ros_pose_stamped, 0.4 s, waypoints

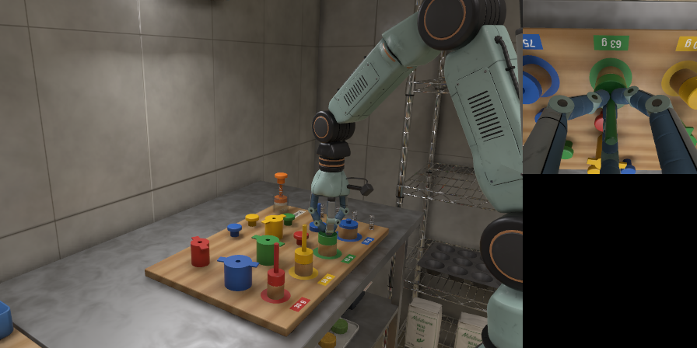R 383 -98 87, 0 0 -100, 41 91 0, 4, tips 0 -9 145, 10 5 145, -9 5 145. Base. Camera -92 721 477, 62 -74 -26, -76 -64 0
pose: {position: {x: 0.3826, y: -0.0981, z: 0.0869}, orientation: {x: 0.209, y: 0.978, z: -0.002, w: 0.002}}
gripper: {position: 0.0043}
thumb: {thumb_x: 0.0000, thumb_y: -0.0090, thumb_z: 0.1449}
index: {index_x: 0.0101, index_y: 0.0050, index_z: 0.1449}
middle: {middle_x: -0.0087, middle_y: 0.0053, middle_z: 0.1449}
base: {forward: 0.0000, left: 0.0000, turn_left: 0.000}

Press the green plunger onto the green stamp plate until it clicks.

pose: {position: {x: 0.3819, y: -0.0974, z: 0.0806}, orientation: {x: 0.208, y: 0.978, z: -0.001, w: -0.003}}
gripper: {position: 0.0000}
thumb: {thumb_x: 0.0000, thumb_y: -0.0032, thumb_z: 0.1425}
index: {index_x: -0.0008, index_y: -0.0006, index_z: 0.1400}
middle: {middle_x: 0.0010, middle_y: 0.0000, middle_z: 0.1404}
base: {forward: -0.0001, left: 0.0002, turn_left: 0.000}
